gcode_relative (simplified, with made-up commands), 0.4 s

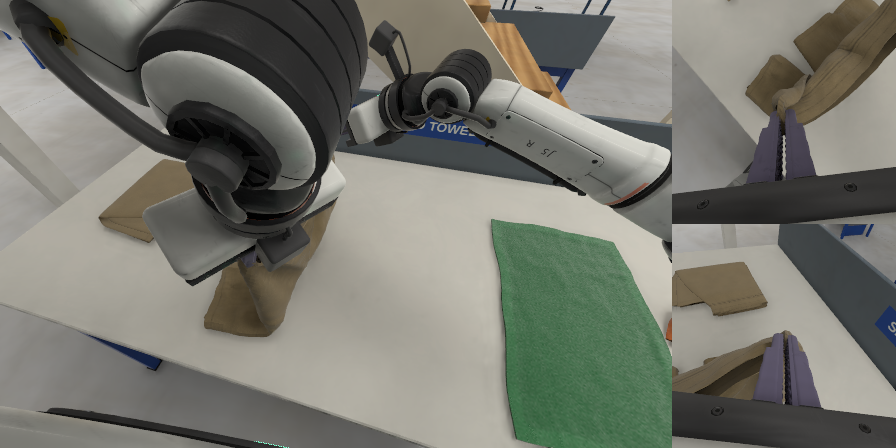R 615 100 1092, 49 68 -55, 81 -59 0, 4. L 322 140 1095, 29 34 -89, 75 -66 -1, 5. Base. Head 9 49. Camera 147 12 1366, 65 10 -75, 15 -99 0

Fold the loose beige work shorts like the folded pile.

T1 G91 G1 X-1.4 Y-12.6 Z-14.0 A-1.0 B1.2 C0.2 S2.6
T2 G91 G1 X-0.8 Y-12.4 Z-13.9 A-1.1 B1.0 C-0.1 S0.0
